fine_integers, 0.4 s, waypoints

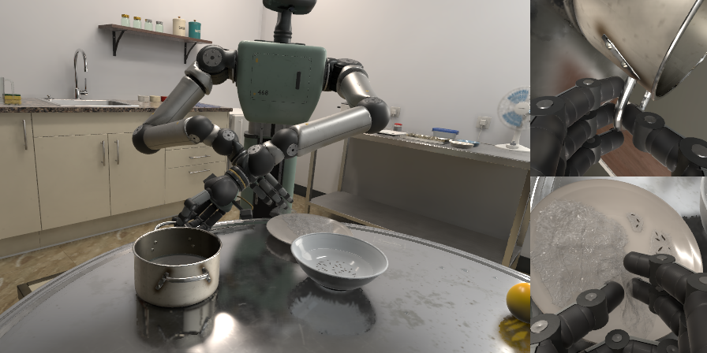R 474 12 831, 29 72 -63, 95 -13 29, 1, tips 0 -5 142, 23 13 146, 0 14 148, -23 -21 103. L 655 -221 829, 44 -68 -58, 66 -19 73, 0, tips 0 10 144, 23 -5 146, 0 -7 147, -23 -2 144. Camera 1389 -81 1148, -97 4 -26, 2 100 8
47398,1186,83113,-18087,-18183,-11303,121,0,-502,14206,2303,1302,14645,0,1389,14834,-2303,-2129,10277,65544,-22121,82882,18995,10841,642,0,0,954,14438,2303,-451,14648,0,-687,14693,-2303,-153,14419

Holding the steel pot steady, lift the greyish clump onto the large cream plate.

48266,2136,80274,-17982,-18280,-11323,0,0,-305,14186,2303,1290,14620,0,975,14714,-2303,-2147,10331,65520,-22139,82972,18974,10857,669,0,0,-244,13906,2303,92,14423,0,342,14223,-2303,727,13941
